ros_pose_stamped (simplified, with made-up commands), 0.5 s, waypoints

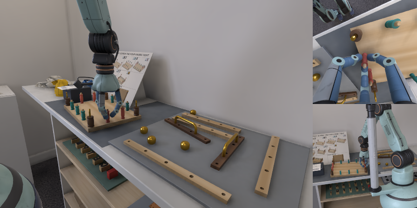R 349 192 50, 0 0 -100, 78 63 0, 15, tips 0 -16 146, 13 7 146, -14 7 147. Base. Camera 33 -362 284, 69 66 -30, 70 -71 3
pose: {position: {x: 0.3492, y: 0.1923, z: 0.0501}, orientation: {x: -0.430, y: -0.903, z: 0.000, w: 0.001}}
gripper: {position: 0.0150}
thumb: {thumb_x: 0.0000, thumb_y: -0.0160, thumb_z: 0.1462}
index: {index_x: 0.0131, index_y: 0.0069, index_z: 0.1463}
middle: {middle_x: -0.0138, middle_y: 0.0072, middle_z: 0.1466}
base: {forward: 0.0000, left: 0.0000, turn_left: 0.000}

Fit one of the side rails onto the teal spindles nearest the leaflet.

pose: {position: {x: 0.3478, y: 0.1909, z: 0.0641}, orientation: {x: -0.424, y: -0.906, z: -0.002, w: -0.001}}
gripper: {position: 0.0254}
thumb: {thumb_x: 0.0000, thumb_y: -0.0209, thumb_z: 0.1463}
index: {index_x: 0.0183, index_y: 0.0104, index_z: 0.1465}
middle: {middle_x: -0.0184, middle_y: 0.0105, middle_z: 0.1469}
base: {forward: -0.0001, left: 0.0000, turn_left: 0.000}
